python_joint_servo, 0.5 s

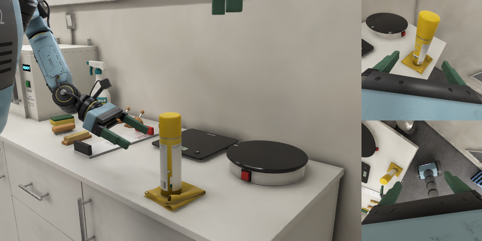R joints 119 4 -92 75 -62 97 -108, 420 37 459, 0 0 -100, 0 -100 0, 110. L joints 59 107 -127 135 -88 -33 143, 251 365 156, 85 -31 -43, -35 -94 -1, 110. Torso joints 444. Camera 325 -475 432, 5 96 -27, 100 -6 -1
right.servo_j([2.073, 0.077, -1.614, 1.314, -1.083, 1.691, -1.885])
right.gripper.move(0.110)
left.servo_j([1.021, 1.875, -2.210, 2.352, -1.544, -0.574, 2.493])
left.gripper.move(0.110)
torso.move(0.444)

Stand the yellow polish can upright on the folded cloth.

finish()
